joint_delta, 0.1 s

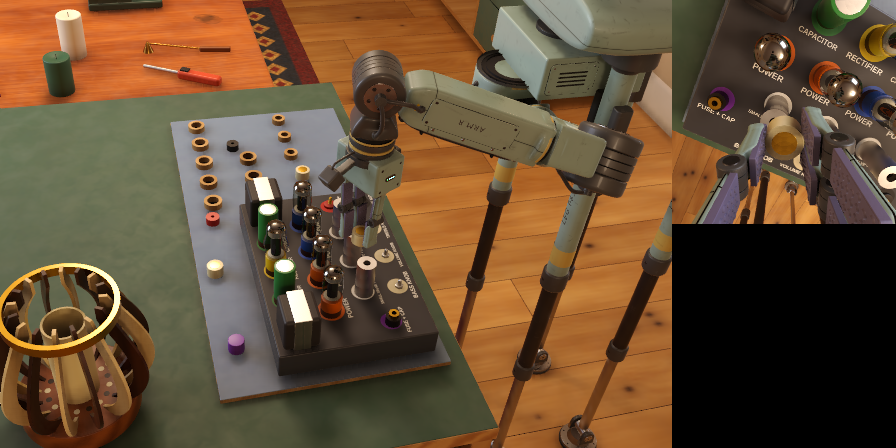R joints -93 111 68 97 66 108 -40, 583 289 190, 1 1 -100, 45 -89 0, 25. Torso joints 550. Base. Camera 881 1125 952, -22 -73 -65, -97 24 6

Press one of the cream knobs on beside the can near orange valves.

R418477480584487496504475 B500500500
